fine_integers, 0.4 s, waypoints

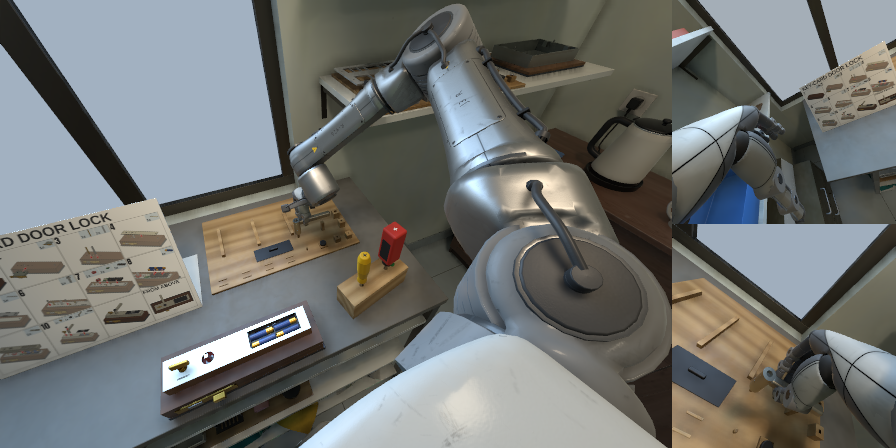R 633 -340 84, 2 -1 -100, 96 -26 2, 11, tips 16 37 134, 26 64 135, 7 64 135, -11 47 60. L 405 513 466, 0 0 -100, -100 0 0, 104, tips 9 10 133, 25 -112 135, 7 -113 135, -11 -113 131. Base. Head -39 46. Camera 117 -50 663, 54 -44 -72, -63 -78 0
63253,-34033,8353,24817,18985,216,1071,1642,3737,13367,2599,6413,13518,665,6443,13487,-1062,4657,6036,40481,51348,46618,22196,-22197,-6,10370,877,992,13309,2490,-11245,13485,651,-11258,13531,-1137,-11328,13128,0,0,0,-6784,7996

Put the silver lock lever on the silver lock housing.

62804,-32995,11002,24745,18939,248,0,1822,5742,12616,2417,5411,13181,606,5472,13064,-1061,4688,6038,40465,51396,46603,22204,-22206,-1,10370,877,992,13309,2490,-11245,13485,651,-11258,13531,-1137,-11328,13128,-6,8,2,-6776,7995
